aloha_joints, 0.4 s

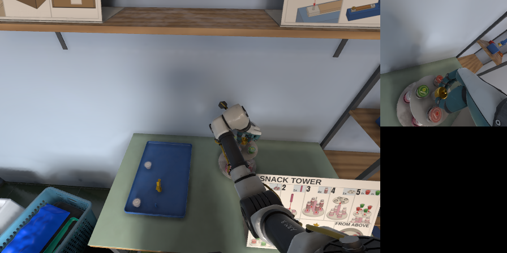R joints 27 16 76 -21 -93 73, 514 -449 195, 2 1 -100, 14 -99 -1, 24, tips 18 27 124, 24 66 126, 6 66 125, -10 43 56, -22 42 51. Torso joints 454. Base. Head -20 43. Camera 82 -32 801, 68 -25 -69, -35 -94 0
[0.472, 0.273, 1.332, -0.371, -1.620, 1.281, 0.25, 0.018, 0.027, 0.124, 0.024, 0.066, 0.126, 0.006, 0.066, 0.125, -0.010, 0.043, 0.056, -0.022, 0.042, 0.051, 0.454, 0.000, 0.000, 0.000, -0.352, 0.752]

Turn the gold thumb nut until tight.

[0.769, 0.219, 0.843, -0.446, -1.873, 1.912, 0.10, 0.016, 0.040, 0.121, 0.023, 0.057, 0.124, 0.006, 0.060, 0.123, -0.010, 0.044, 0.055, -0.021, 0.042, 0.051, 0.454, 0.000, 0.000, 0.000, -0.352, 0.752]
